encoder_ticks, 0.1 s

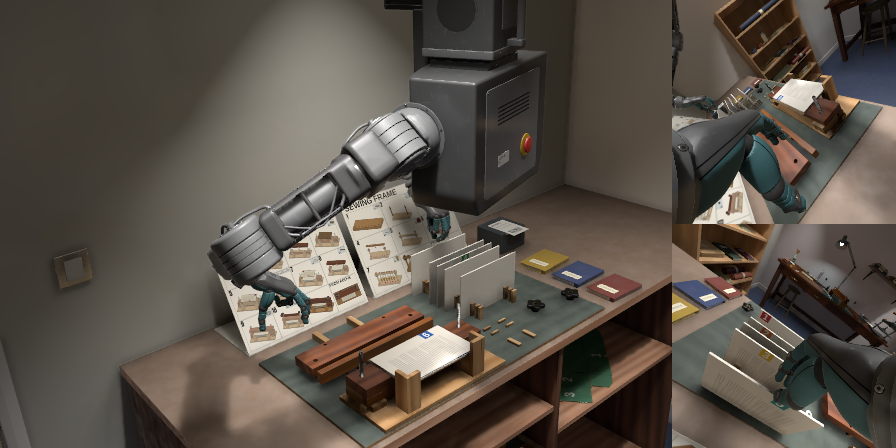R joints 34 65 -67 91 91 -92 -144, 317 -407 175, -2 0 -100, -97 26 2, 10, tips 15 34 125, 24 59 125, 6 59 125, -10 40 66. L joints 43 60 -75 99 103 -69 -99, 361 246 200, 0 0 -100, 58 81 0, 86, tips 15 4 124, 24 -97 125, 6 -97 125, -10 -40 66. Torso joints 756. Base. Camera -661 1316 1059, 57 -72 -39, -80 -60 -6
2437,2793,1285,3083,3081,999,412,10,15,34,125,24,59,125,6,59,125,-10,40,66,2542,2731,1192,3174,3216,1259,918,86,15,4,124,24,-97,125,6,-97,125,-10,-40,66,756,0,0,2048

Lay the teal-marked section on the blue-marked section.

2437,2797,1284,3080,3076,1011,406,10,15,34,125,24,60,125,6,60,125,-10,40,66,2543,2731,1192,3174,3216,1258,918,86,15,4,124,24,-97,125,6,-97,125,-10,-40,67,756,0,0,2048
